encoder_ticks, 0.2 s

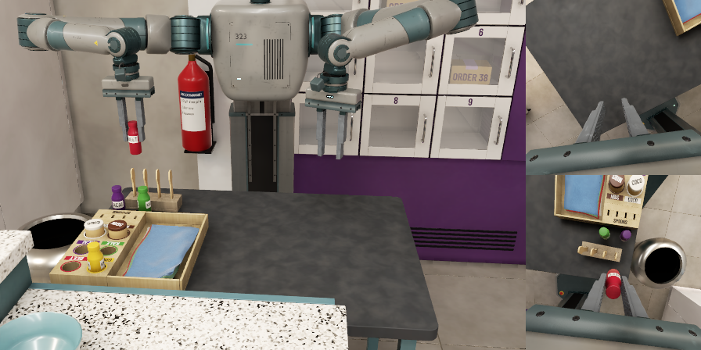R joints 107 72 -101 138 97 -89 70, 401 -346 195, 1 1 -100, -8 -100 -1, 32. L joints 111 40 -111 118 -79 76 48, 528 185 199, 1 -1 -100, -43 -91 0, 38. Torso joints 717. Base. Camera 1843 41 731, -91 -2 -41, -2 100 -1
3262,2873,900,3620,3148,1033,2841,32,3316,2507,789,3388,1151,2918,2595,38,717,0,0,2048

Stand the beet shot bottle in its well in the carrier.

3253,2832,910,3514,3154,1026,2777,30,3316,2507,789,3388,1151,2918,2595,38,717,0,0,2048
